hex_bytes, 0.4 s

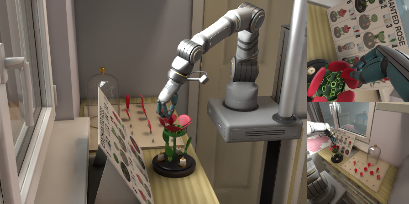R 54 504 1156, 7 96 25, -78 21 -59, 0, tips 12 34 104, 17 43 105, 4 45 105. Base. Camera 711, 0 37 93, 100 -1 0

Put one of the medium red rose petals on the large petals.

7FE80C835800800800FE4800800800800800800800800800800800800
